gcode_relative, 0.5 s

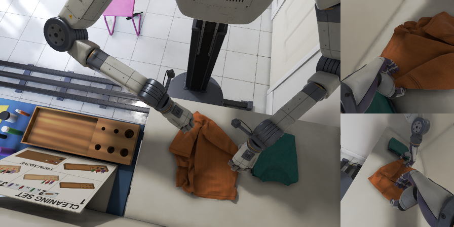R 379 -53 122, 0 0 -100, 26 96 0, 40, tips 15 19 124, 21 75 125, 4 74 125, -13 75 121, -28 77 109. L 467 199 38, -16 6 -99, -92 34 17, 51, tips 15 -14 124, 21 -79 125, 4 -80 125, -13 -80 122, -28 -82 109. Base. Camera 600 -39 893, -29 -8 -95, -19 98 -2

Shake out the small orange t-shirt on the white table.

T1 G91 G1 X0.0 Y0.0 Z0.0 A0.0 B0.0 C0.0 S40.6
T2 G91 G1 X-1.1 Y1.4 Z23.7 A-0.5 B-1.7 C-0.5 S50.9
